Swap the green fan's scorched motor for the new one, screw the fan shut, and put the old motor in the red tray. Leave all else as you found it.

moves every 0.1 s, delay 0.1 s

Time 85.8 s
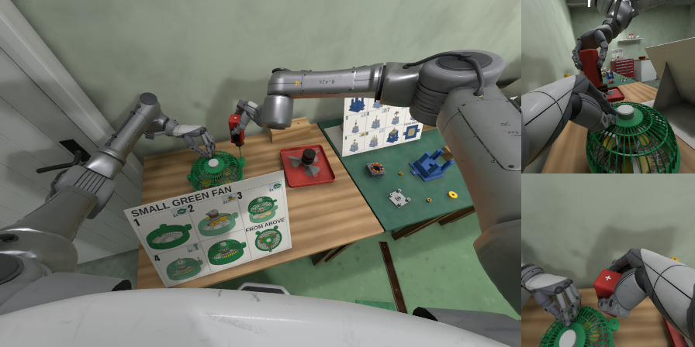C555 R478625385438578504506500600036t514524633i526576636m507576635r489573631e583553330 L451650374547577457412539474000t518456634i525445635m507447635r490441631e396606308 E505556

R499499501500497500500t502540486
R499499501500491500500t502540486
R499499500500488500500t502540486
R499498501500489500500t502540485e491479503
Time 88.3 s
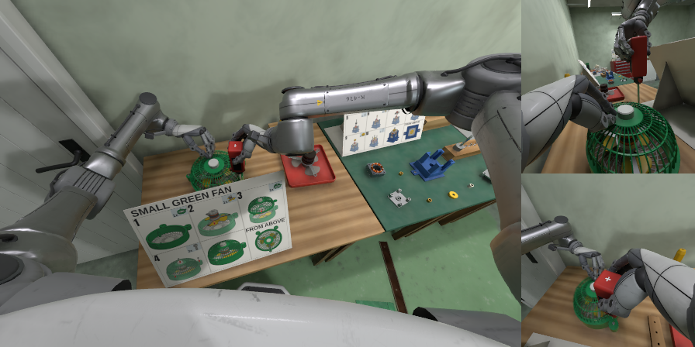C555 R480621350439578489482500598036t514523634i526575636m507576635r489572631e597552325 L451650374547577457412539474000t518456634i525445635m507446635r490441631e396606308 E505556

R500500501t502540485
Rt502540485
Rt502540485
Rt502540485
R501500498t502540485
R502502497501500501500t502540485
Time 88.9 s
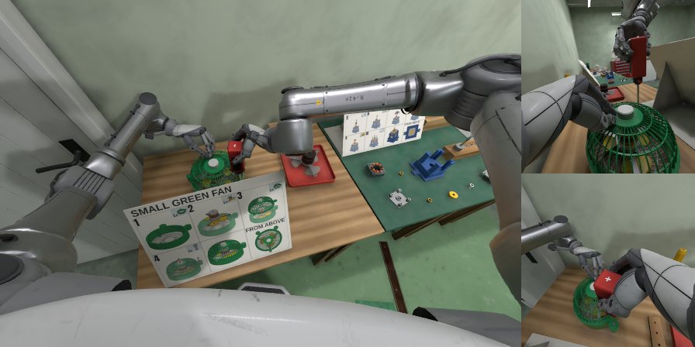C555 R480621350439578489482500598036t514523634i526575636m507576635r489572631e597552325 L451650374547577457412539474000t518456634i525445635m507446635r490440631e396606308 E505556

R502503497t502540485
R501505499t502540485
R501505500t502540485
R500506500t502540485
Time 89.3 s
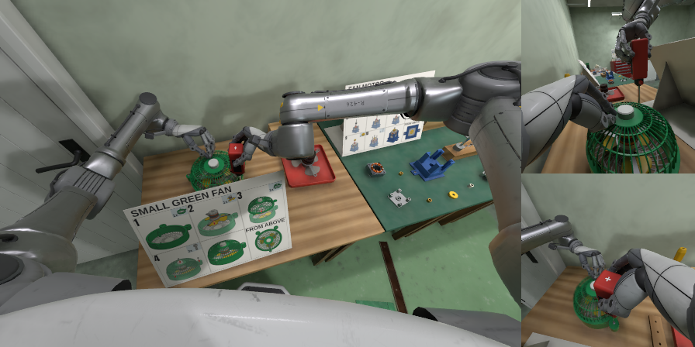C555 R480623350438578489482499598036t514523634i526575636m507576635r489572631e598555324 L451650374547577457412539474000t518456634i525445635m507446635r490441631e396606308 E505556

R500506500t502540485
R501508500t502540486
R501508501t502540486
Rt502540486
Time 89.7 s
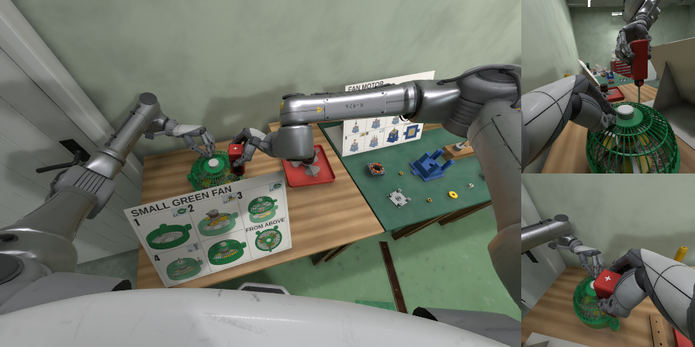C555 R480623350438577490482499598036t514523634i526575636m507576635r489572631e598556324 L451650374547577457412539474000t518456634i525445635m507446635r490441631e396606308 E505556

Rt502540486
Rt502540486
Rt502540486
Rt502540486
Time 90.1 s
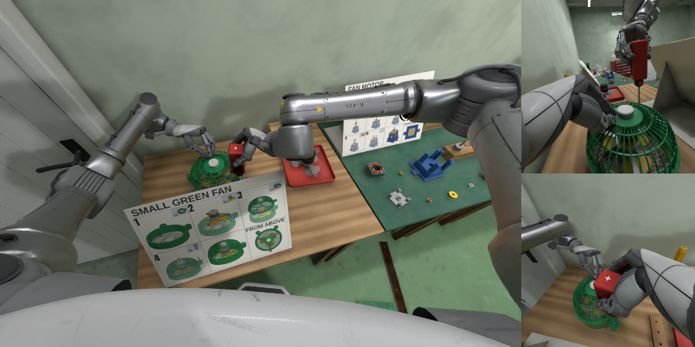C555 R480623350438577489482499598036t514524634i526575636m507576635r489572631e598556324 L451650374547577457412539474000t518456634i525445635m507446635r490441631e396606309 E505556

R500508500t502540486
Rt502540486
Rt502540486
R501508500t502540486
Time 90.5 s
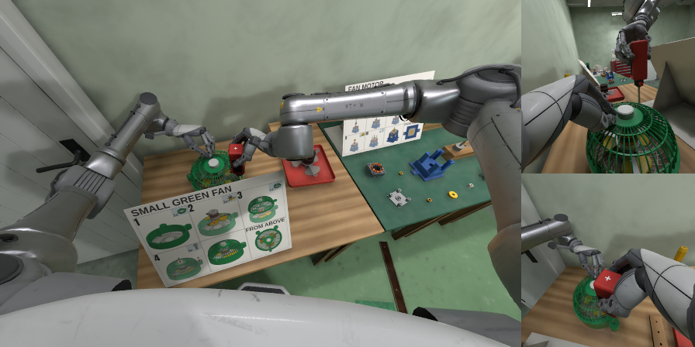C555 R480623350438577489482499598036t514524634i526575636m507576635r489572631e598556324 L451650374547577457412539474000t518456634i525445635m507446635r490441631e396606309 E505556

Rt502540486
R501508500t502540486
Rt502540486
R500508500t502540486
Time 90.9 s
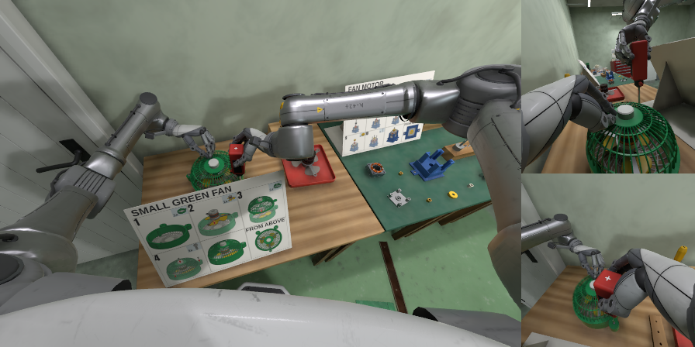C555 R481624350438577489482499598036t514524634i526575636m507576635r489572631e598556324 L451650374547577457412539474000t518456634i525445635m507446635r490441631e396606309 E505556

R500509500t502540486
Rt502540486
Rt505541485i497476492r500495499
Rt505541485
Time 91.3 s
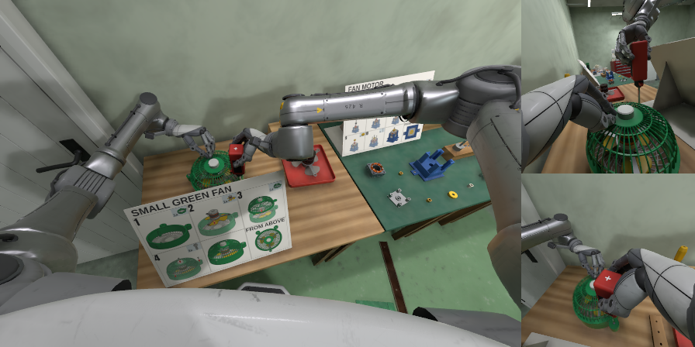C555 R480624350438577489482499598036t514524634i526575636m507576635r489572631e598556324 L451650374547577457412539474000t518456634i525445635m507446635r490441631e396606309 E505556

Rt504541485
Rt504541485
Rt504541485
Rt505541485
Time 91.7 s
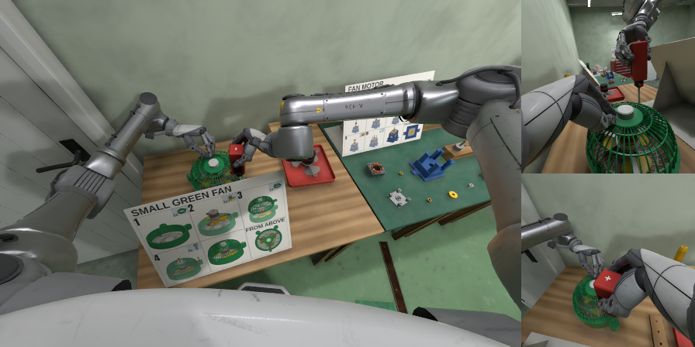C555 R481624350438578489482499598036t514524634i526575636m507576635r489573631e598556324 L451650374547577457412539474000t518456634i525445635m507446635r490441631e396606309 E505556

Rt505541485
Rt505541485
Rt505541485
Rt505541485r500494498
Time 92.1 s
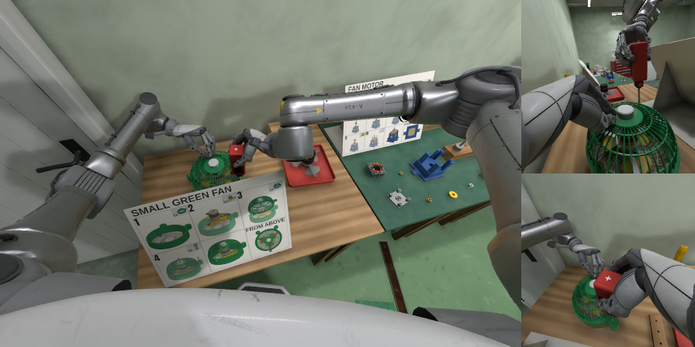C555 R481624350438578489482499598036t514524634i526575636m507576635r489573631e597556324 L451650374547577457412539474000t518456634i525445635m507446635r490441631e396606308 E505556

Rt505541485
Rt505541485
Rt505541485
Rt505540485
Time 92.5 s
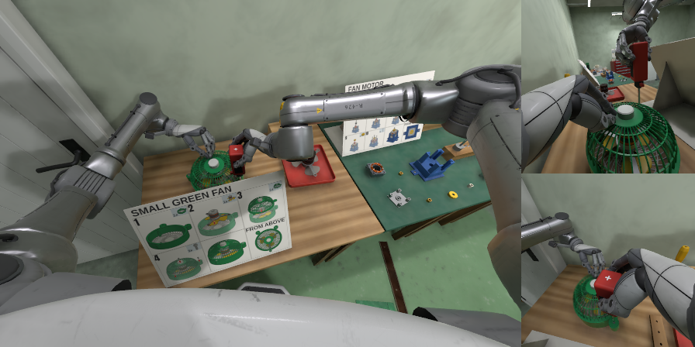C555 R480624350438578488480499598035t514524633i527575636m507576635r490575631e597556324 L451650374547577457412539474000t518456634i525445635m507446635r490441631e396606308 E505556

Rt505540485
R501503501t505540485
R501499501t505540485
R500499501499498500500t505540485
R500499501499492500500t505540485
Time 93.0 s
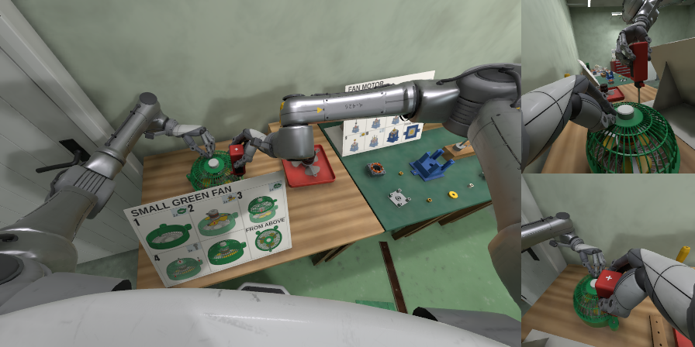C555 R481624350438578488480499598035t514524633i527575636m507576635r490575631e597554324 L451650374547577457412539474000t518456634i525445635m507446635r490441631e396606308 E505556

R500498501500489500500t505540485
R500498501500490500500t505540485
R500495501500493500500t505540485
R500491501t505541485
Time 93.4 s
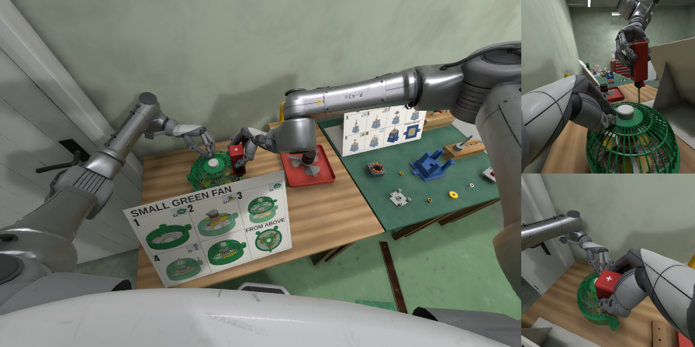C555 R480624349441578479465499594035t514524633i526575635m507576635r489574631e595545326 L451650374547577457412539474000t518456634i525445635m507446635r490441631e396606308 E505556

R500483500t505541485
R499474500499501500500t505541485
R489470503500506500500t505541485e492482502
R477470507500512500500t505541485e486496505
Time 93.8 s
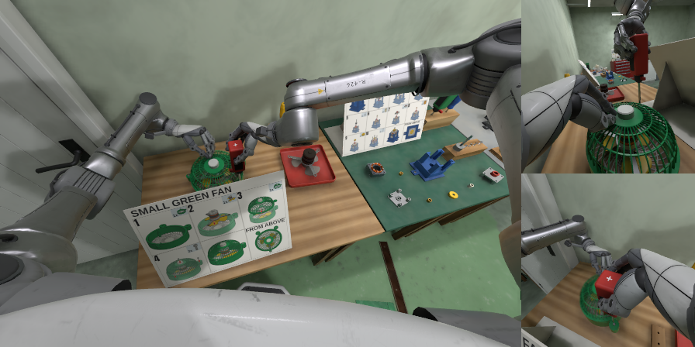C555 R480616349441578478465500594035t514524634i526575635m507576635r489574631e594538326 L451650374547577457412539474000t518456634i525445635m507446635r490441631e396606308 E505556

R466475509500516500500t505541485
R462480510500518500500t505540485
R460484510500519500500t505541485
R460486510500519500500t505541485
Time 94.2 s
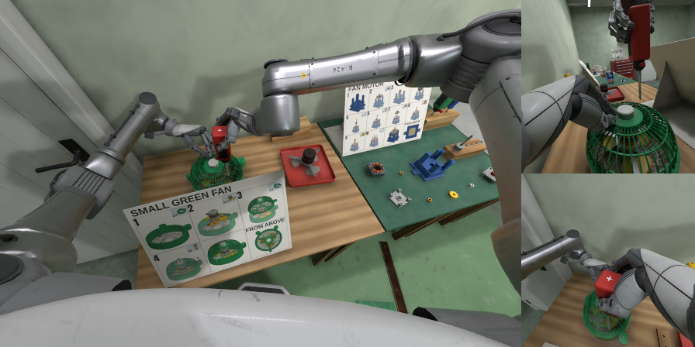C555 R467606354438578492487500599035t514524634i526575635m507576635r489574631e581541330 L451649374547577457412539474000t518456634i525445635m507446635r490441631e396605308 E505556

R460491510501519500500t505541485
R460496510501519500500t505541485
R460503511501520500500t505541485
R461509511500520500500t505541485
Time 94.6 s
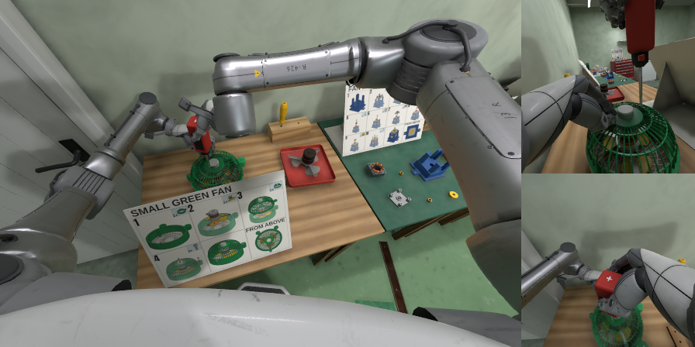C555 R451603359438578508513500599035t514524634i526575635m507576635r489574631e559545333 L451649374547577457412539474000t518456634i525445635m507446635r490440632e396605308 E505556

R461514510500519500500t505540485
R462516509501519500500t505541485
R465520508501518500500t505541485
R469525507501516500500t505541485e445513484
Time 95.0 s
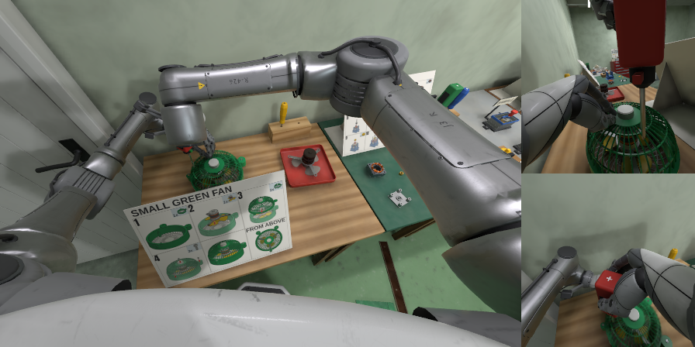C555 R435609363442578524538500592035t514524634i526575635m507576635r489573631e535552329 L451649374547577457412539474000t518456634i525445635m507446635r490440632e397606308 E505556

R480526505501511500500t505541485e459507486
R492523502t505541485e477506491 Lt500497499
R500515501t505541485e492505496 Lt500497499
Rt505541485e496504498 Lt500497499
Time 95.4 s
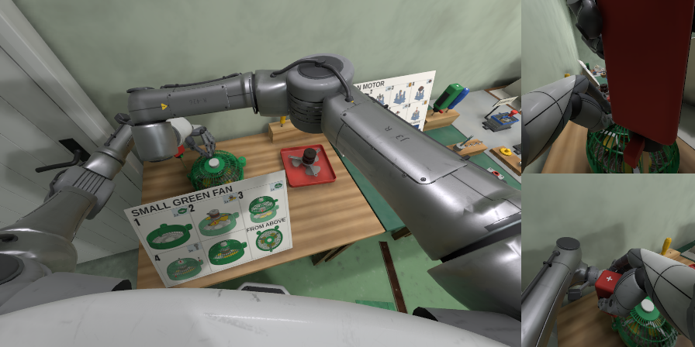C555 R428620365446578532550499587035t514524634i526575635m507576635r489573631e525555326 L452650374547577457412540474000t518456634i525445635m507446635r490440632e397606308 E505556

Rt505541485 Lt500497499
Rt505541485 Lt500497499
Rt505541485 Lt500497499
R500501499499500499500t505541485 Lt500497499
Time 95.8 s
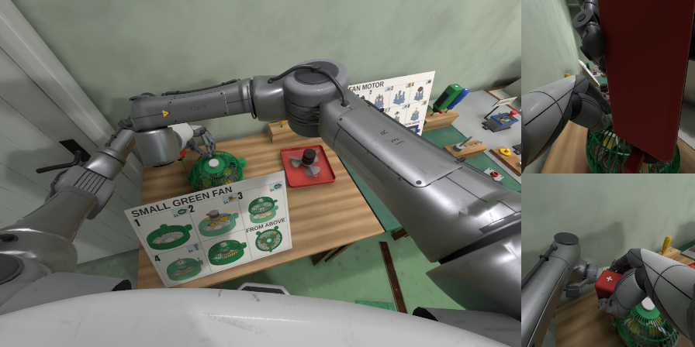C555 R428621365446578532550499587035t514524634i526575635m507576635r489573631e524555325 L451650374547577457412539474000t518456634i525445635m507446635r490440632e397606308 E505556

R500503499499500498500t505541485 Lt500497499
R500504499t505541485 Lt500497499
R500504500t505541484i496477492 Lt500497499
R501504500t505541484 Lt500497499
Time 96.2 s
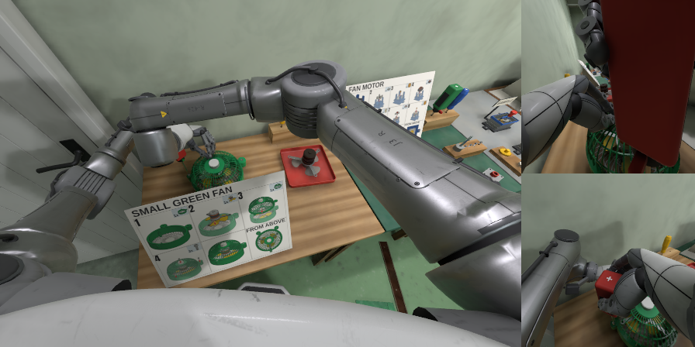C555 R428622365447579531550499587035t514524634i526575635m507576635r489573631e523556325 L451650374547577457412539474000t518456634i525445635m507446635r490440632e397606308 E505556

R502505500t505541485 Lt500497499
R502507500499500500500t505541485
R501509501t505541485
R500510501t505541485
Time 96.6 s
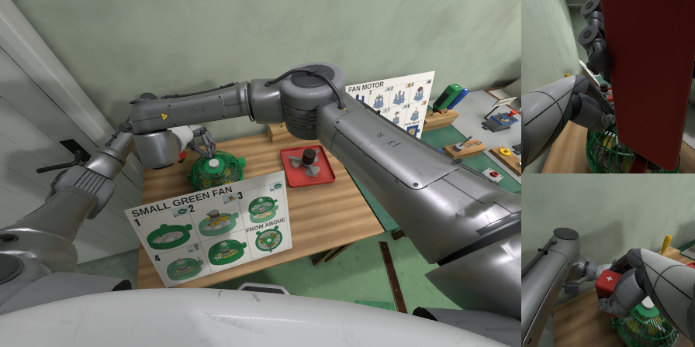C555 R428623365447579531550499587035t514524634i525575635m507575635r489573631e523556325 L451650374547577457412539474000t518456634i525445635m507446635r490440632e397606308 E505556

Rt504541484r500495499
Rt504541484
Rt504541484
Rt504541484
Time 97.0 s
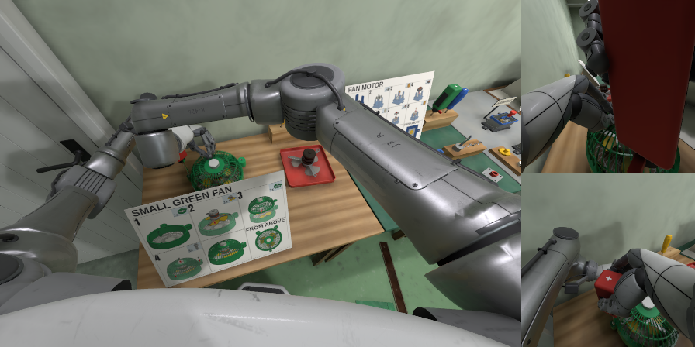C555 R428623366447579531550499587035t514524633i525575635m507575635r489573631e522557326 L451650374547577457412539474000t518456634i525445635m507446635r490440632e397606309 E505556

Rt504540485
Rt504540485
R500508500t504541485
Rt504540485
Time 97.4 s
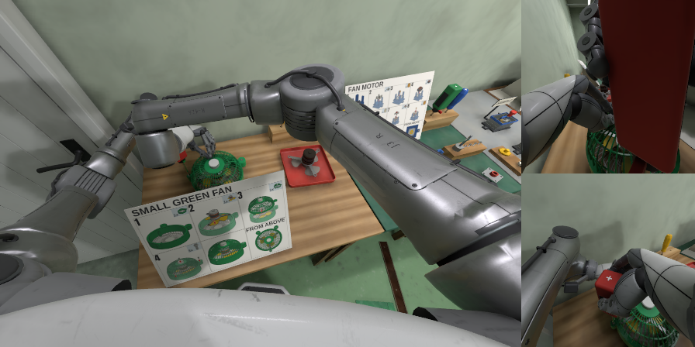C555 R428624366447579531550499587035t514524633i525575635m507576635r489573631e522557325 L451650374547577457412539474000t518456634i525445635m507446635r490440632e397606309 E505556

R500508500t504540485
Rt504540485
R500508500t504540485
Rt504540485
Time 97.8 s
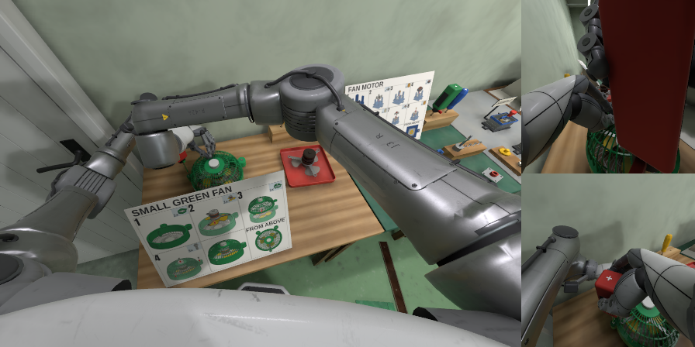C555 R428624366447579531550499587035t514524633i525575635m507576635r489573631e522557325 L451650374547577457412539474000t518456634i525445635m507446635r490440632e397606309 E505556

R500508500t504540485
Rt504540485
R500509500t504540485
Rt504540485
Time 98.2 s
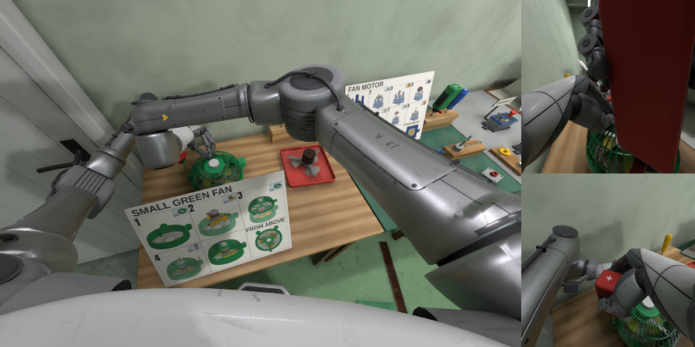C555 R428624366447579531550499587035t514524633i525575635m507576635r489573631e522557325 L451650374547577457412539474000t518456634i525445635m507446635r490440632e397606309 E505556

Rt504540485
Rt504540485
Rt504540485
Rt504540485
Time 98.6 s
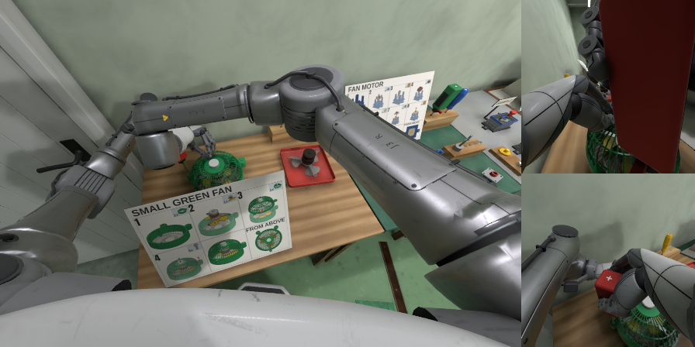C555 R428624366447579531550499587035t514524633i525575635m507576635r489573631e522557325 L451650374547577457412539474000t518456634i525445635m507446635r490440632e397606309 E505556

Rt504540485
Rt504540485
Rt504540485
Rt504540485
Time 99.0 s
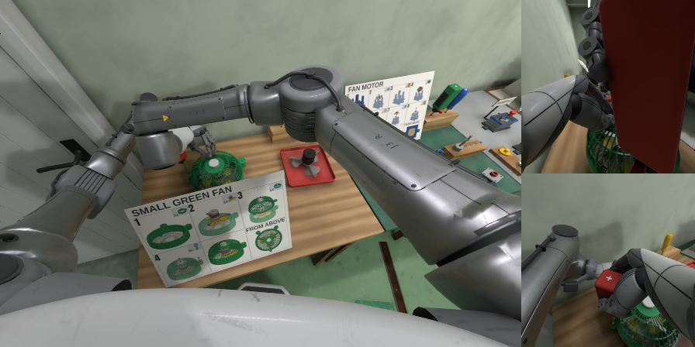C555 R428625366447579531550499587035t514524633i525575635m507576635r489573631e522557325 L451650374547577457412539474000t518456634i525445635m507446635r490440632e397606309 E505556

Rt504540485
Rt504540485
Rt504540485
Rt504540485
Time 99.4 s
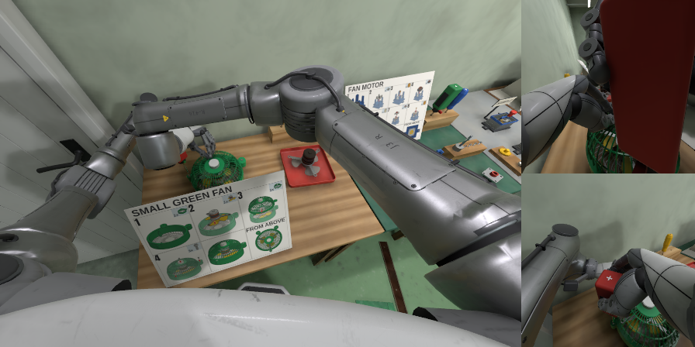C555 R428625365447579531549499587035t514524633i526575635m507576635r489574631e523557325 L451650374547577457412539474000t518456634i525445635m507446635r490440632e397606309 E505556

Rt504540485
Rt504540485 Lt500497499
R500503500t504540485 Lt499501500i500498500m500496500r499500500
R500500500t504540485 Lt498513501i501486502m500484501r499491501
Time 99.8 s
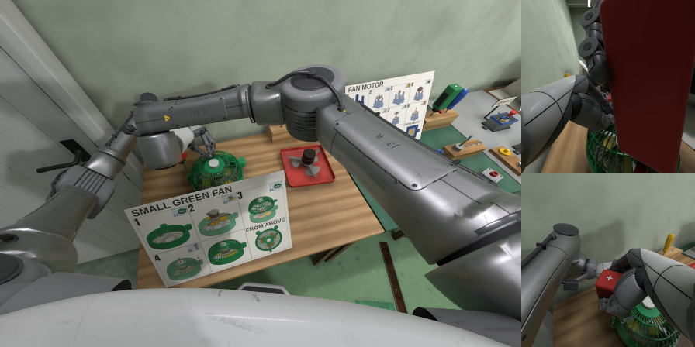C555 R428625365447579530548499588035t514524633i526575635m507576635r489575631e523557325 L451650374547577457412539474000t517456634i525444635m507446635r490440631e397606309 E505556

R500498501500498500500t505540485 Lt496523501i501473502m501473501r499478501
R501498501500492500500t505540485r500493498 Lt496526501i500477500m500480500r499482501
R501498500500489501500t505540485 Lt495531501i499485498m500485499r499484501
R502498499500489501500t505540485 Lt494537503r499491499
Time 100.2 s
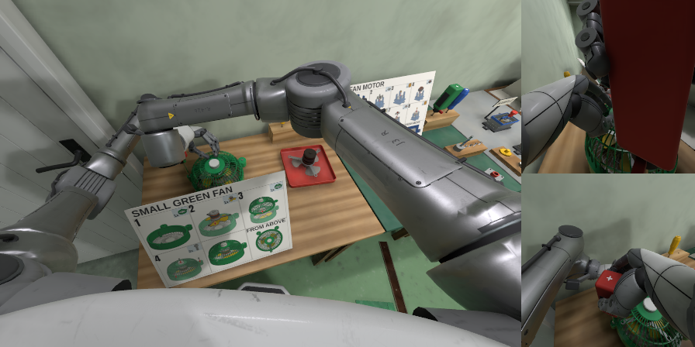C555 R428624365444579524539499592035t514524633i525575635m506576635r489574631e527556326 L451651373546577456411538473022t518458629i525419636m507420635r489420632e398606307 E505556

R501496499500492500500t505540485 Lt493541503r500495500
R501493499t505540485 Lt493543504r500498500
R501488491499501500500t505540485 L498500497t493544503
R502484479500504500500t505540485 L497490497t493544502
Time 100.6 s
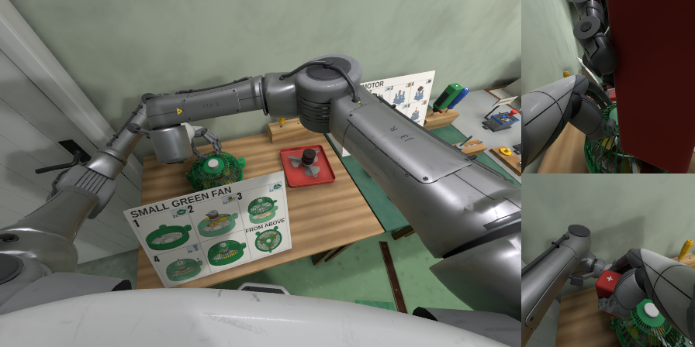C555 R428622363443579520533499595035t514524633i525575635m506576635r489574631e529554327 L451650373546577455411537473038t516470630i525416635m507416635r489415632e397605307 E505556

R508485463500506500500t505540485 L497484494500499501500t493541500
R515490451500507500500t505540485 L498482489501499501500
R526495448500509500500t505540485 L500483487502499501500t500500501
R538497453500509500500t505540485 L501487487502500502500t503481503
